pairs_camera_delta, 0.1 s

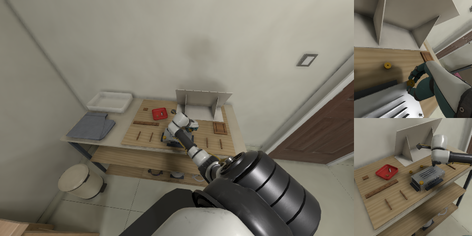R 96 89 866, 0 70 71, 80 -42 42, 15, tips 16 32 124, 24 63 125, 5 62 124, -10 43 56, -22 42 51. Base. Head -39 45. Camera 760, 0 -70 -71

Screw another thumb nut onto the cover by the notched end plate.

position x=+1 y=-2 z=+0 rotation rx=+0.0 ry=+19.4 rz=+19.1 grip=-15 thumb thumb_x=+1 thumb_y=+19 thumb_z=-7 index index_x=-2 index_y=-10 index_z=-3 middle middle_x=+1 middle_y=-6 middle_z=-2 ring ring_x=+0 ring_y=+0 ring_z=+0 little little_x=+1 little_y=-1 little_z=+1 | base forward=+0 left=+0 turn_left=+0.0
